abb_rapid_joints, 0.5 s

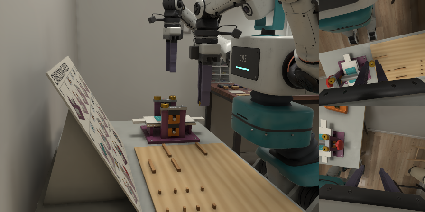R joints 152 70 -118 118 -57 108 -132, 313 -325 992, -1 0 -100, 1 -100 0, 60. L joints 138 30 -107 121 -50 79 77, 305 92 940, 0 0 -100, 5 100 0, 24. Torso joints 218. Base. Camera 602 976 1122, -18 -96 -21, -98 18 2
T_ROB_R: MoveAbsJ [152.4,69.8,-118.0,118.4,-57.0,108.2,-131.7], vmax, fine, tool0;
T_ROB_R: g_MoveTo 60.4;
T_ROB_L: MoveAbsJ [137.7,30.4,-107.2,121.2,-50.1,78.8,77.2], vmax, fine, tool0;
T_ROB_L: g_MoveTo 23.7;
Set_torso [218.5];
Set_base [0.0,0.0,0.0];

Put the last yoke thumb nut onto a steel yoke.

T_ROB_R: MoveAbsJ [152.4,69.8,-118.0,118.5,-57.0,108.1,-131.7], vmax, fine, tool0;
T_ROB_L: MoveAbsJ [144.5,16.6,-117.0,108.9,-41.1,72.1,125.2], vmax, fine, tool0;
T_ROB_L: g_MoveTo 0.4;
Set_base [0.1,0.0,0.0];
